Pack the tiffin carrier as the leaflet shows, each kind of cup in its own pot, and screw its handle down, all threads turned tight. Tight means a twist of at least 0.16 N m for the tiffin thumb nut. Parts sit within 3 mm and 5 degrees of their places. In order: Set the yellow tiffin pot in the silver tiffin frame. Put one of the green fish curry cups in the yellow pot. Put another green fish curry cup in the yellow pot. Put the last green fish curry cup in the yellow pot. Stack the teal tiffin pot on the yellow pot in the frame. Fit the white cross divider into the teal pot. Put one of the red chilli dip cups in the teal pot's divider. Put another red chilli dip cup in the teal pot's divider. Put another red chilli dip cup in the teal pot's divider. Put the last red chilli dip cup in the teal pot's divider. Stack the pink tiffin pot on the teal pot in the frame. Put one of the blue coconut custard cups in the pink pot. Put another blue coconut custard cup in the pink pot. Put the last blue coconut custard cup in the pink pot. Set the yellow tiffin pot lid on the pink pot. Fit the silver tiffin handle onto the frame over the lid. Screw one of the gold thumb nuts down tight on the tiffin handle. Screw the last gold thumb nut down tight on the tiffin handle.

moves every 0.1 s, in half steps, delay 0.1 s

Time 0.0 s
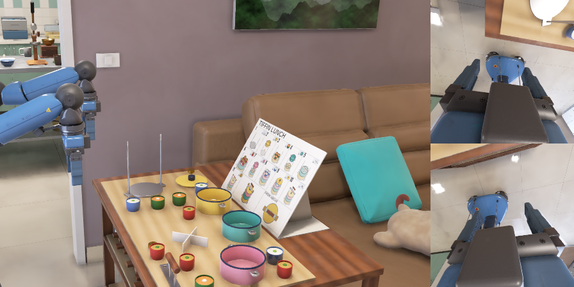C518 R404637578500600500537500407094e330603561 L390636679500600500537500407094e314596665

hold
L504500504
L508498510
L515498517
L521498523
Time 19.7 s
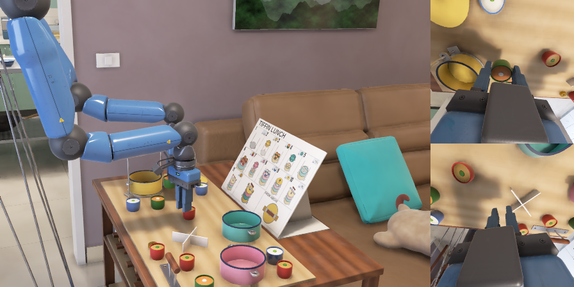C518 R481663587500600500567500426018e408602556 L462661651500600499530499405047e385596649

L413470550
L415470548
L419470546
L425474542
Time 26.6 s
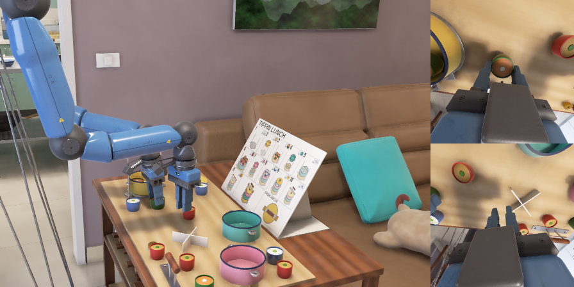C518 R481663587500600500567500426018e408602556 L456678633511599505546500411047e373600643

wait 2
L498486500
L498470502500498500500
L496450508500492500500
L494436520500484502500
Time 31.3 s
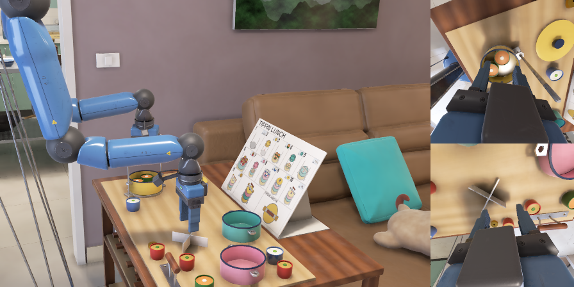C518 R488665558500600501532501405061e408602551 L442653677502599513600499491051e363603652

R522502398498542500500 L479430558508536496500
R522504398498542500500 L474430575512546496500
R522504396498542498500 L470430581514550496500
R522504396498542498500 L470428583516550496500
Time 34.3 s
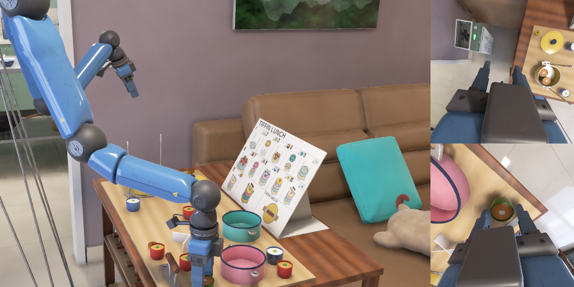C518 R497678515500600500470500405061e424597538 L424607727531590531541517411051e361602663

hold
hold
hold
hold
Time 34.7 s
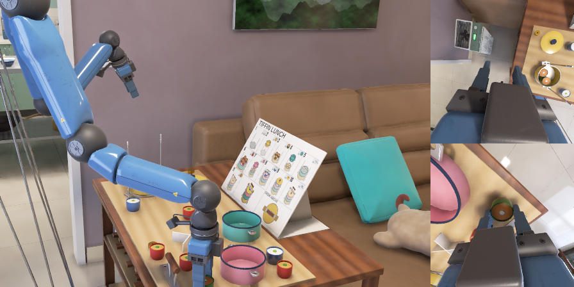C518 R497678515500600500470500405047e424597538 L424607727531590531541517411051e361602663

hold
R498486500
R498470502
R496454510
R493448526500502500500
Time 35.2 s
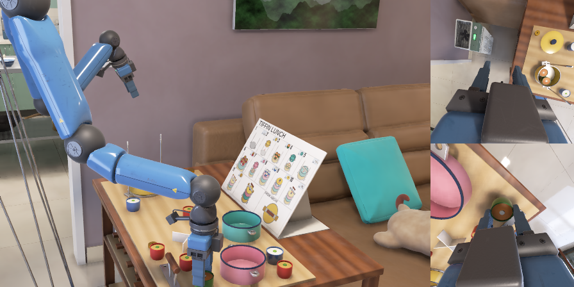C518 R497672515500600500470500405047e422598539 L424607727531590531541517411051e361602663

R483456552500504500500
R474470577500504500500
R468482595500504500500
R466488603500504502500
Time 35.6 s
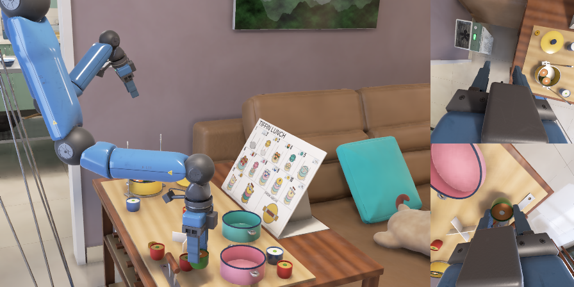C518 R492665531500600499467500406047e413601545 L424607727531590531541517411051e361602663

R466490603502506502500
R466492601502506500500
R466492603502504500500
R466490605502504500500
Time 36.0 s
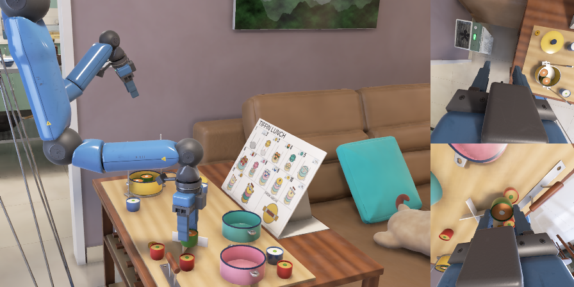C518 R484663553500600499464500407047e405603550 L424607727531590531541517411051e361602663

R466490605502506500500
R466490603
R466490603500504502500
R466490605502506500500
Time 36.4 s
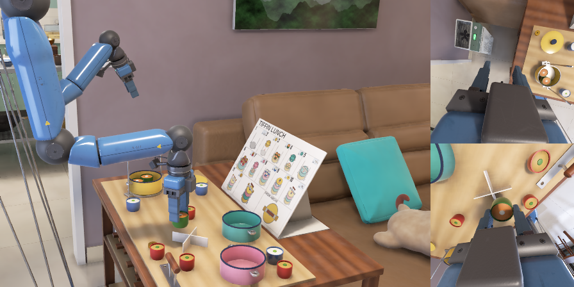C518 R476661579500600499460499409047e401604552 L424607727531590531541517411051e361602663

R466490605502506500500
R466490603502506502500
R466488603
R466490603502504500500
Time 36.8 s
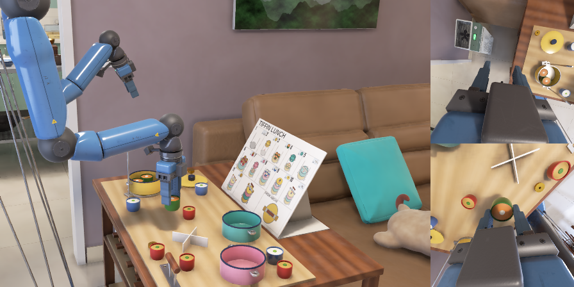C518 R469659598500600500457500410047e402603556 L424607727531590531541517411051e361602663

R468490605500506500500
R468490605500506500500
R466488605502506500500
R466488605
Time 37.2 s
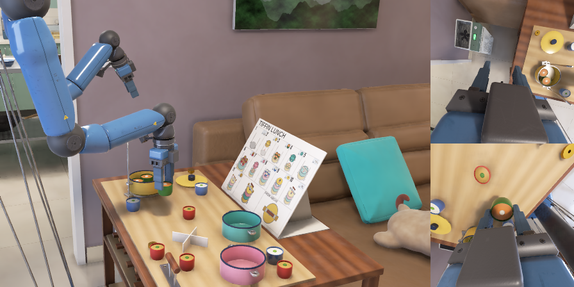C518 R462656621500600499453500412047e405602565 L424607727531590531541517411051e361602663

R466488603502504502500
R466488603502506502500
R468488605502506500500
R468488605500504500500
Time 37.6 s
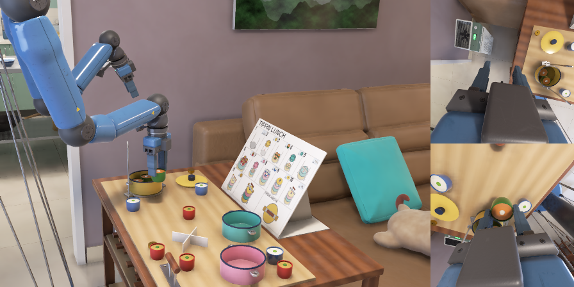C518 R455654643500600500449500414047e410597578 L424607727531590531541517411051e361602663

R468490599500504500500
R470490589502504500500
R477492566502504500500
R485494542
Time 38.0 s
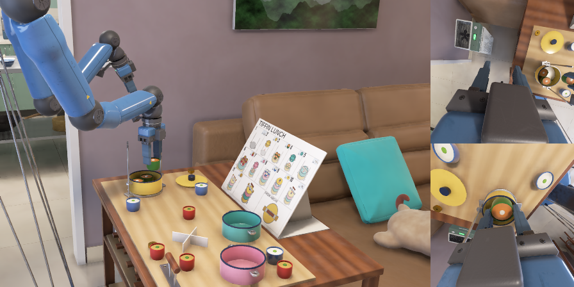C518 R449652663500600500447500415047e412591592 L424607727531590531541517411051e361602663

R492496518
hold
R500498500
hold
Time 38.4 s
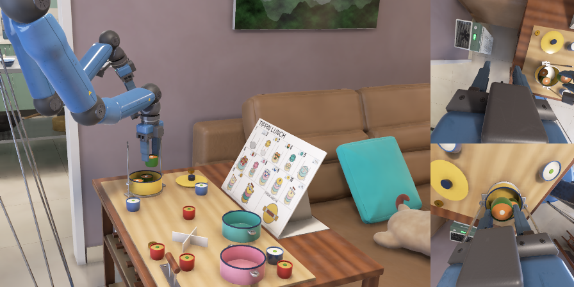C518 R448652665500600500446500416047e412590594 L424607727531590531541517411051e361602663

hold
hold
hold
R500506498
R502518498
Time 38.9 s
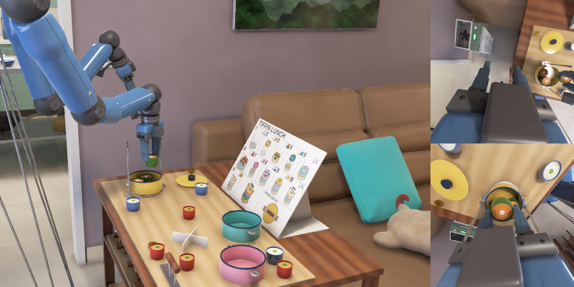C518 R448652665500600500446500416047e412590594 L424607727531590531541517411051e361602663

R502534498
R500548498
R500554500
R500554500
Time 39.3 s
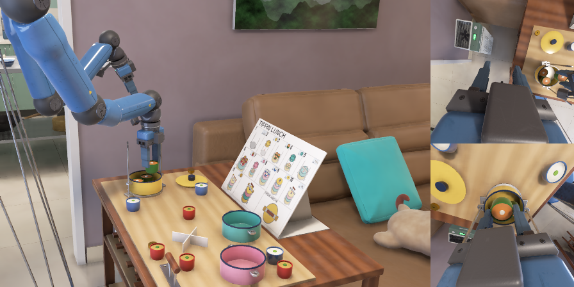C518 R448661665500600500446500416047e413589595 L424607727531590531541517411051e361602663

R500550500
R498546498
R500536500
R500528500
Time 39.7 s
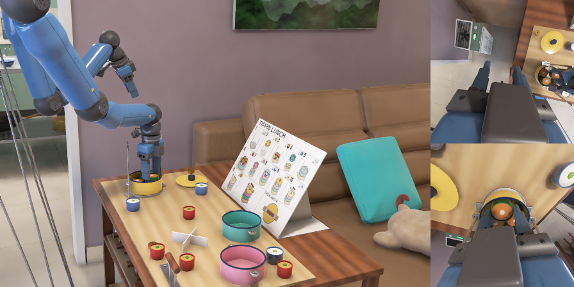C518 R448672665500600500446500416047e414586598 L424607727531590531541517411051e361602663

R500518500
R500510500500502500510
R500504500500502500504
hold
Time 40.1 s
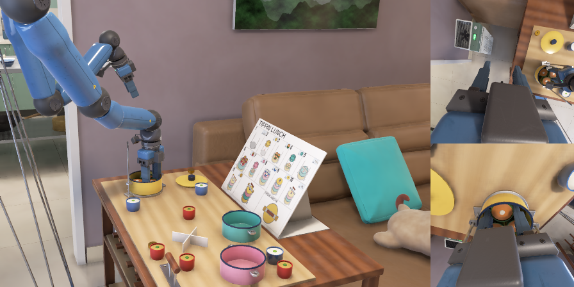C518 R448675665500600500446500416055e415585599 L424607727531590531541517411051e361602663

hold
hold
hold
hold
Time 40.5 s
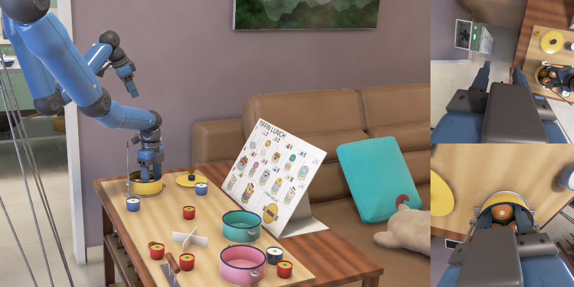C518 R448676665500600500446500416051e415585599 L424607727531590531541517411051e361602663

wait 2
R500488500
R500474500
R500454500
R500438500
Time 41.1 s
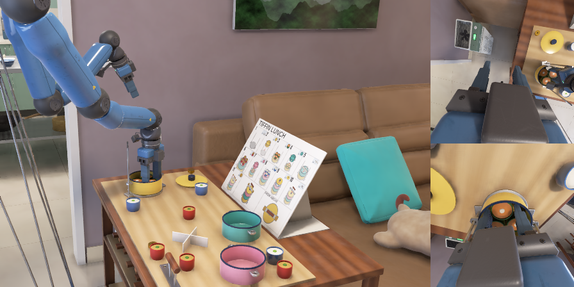C518 R448672665500600500446500416051e414587597 L424607727531590531541517411051e361602663

R500430498
R502430496
R514444482500504500500
R529462465500508500500
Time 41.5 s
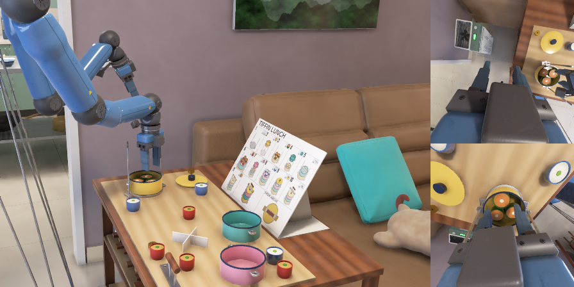C518 R448657664500600501445501416051e412590592 L424607727531590531541517411051e361602663

R545486443498512500500
R560502427498516500468
R566512417500518500500
R566514417500518500500
